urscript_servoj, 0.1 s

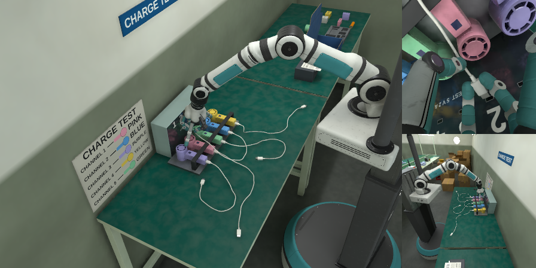R joints -29 57 71 -8 36 24, 706 340 124, 28 6 -96, 94 18 28, 26, tips 0 -19 147, 109 -35 133, 14 17 147, -14 17 147, -113 -37 129. Torso joints 759. Base. Camera -248 1257 1218, 53 -54 -65, -75 -65 -7
servoj([-0.5128, 0.9918, 1.2440, -0.1423, 0.6331, 0.4240])
rq_move(213)
set_thumb([0.000, -0.019, 0.147])
set_index([0.109, -0.035, 0.133])
set_middle([0.014, 0.017, 0.147])
set_ring([-0.014, 0.017, 0.147])
set_little([-0.113, -0.037, 0.129])
set_torso([0.759])
set_base([0.000, 0.000, 0.0000])

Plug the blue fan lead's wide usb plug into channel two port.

servoj([-0.5081, 1.0128, 1.2018, -0.1378, 0.6684, 0.3850])
rq_move(238)
set_thumb([0.000, -0.020, 0.146])
set_index([0.112, -0.036, 0.130])
set_middle([0.004, 0.014, 0.144])
set_ring([-0.004, 0.014, 0.145])
set_little([-0.112, -0.037, 0.129])
set_base([0.000, 0.000, 0.0001])
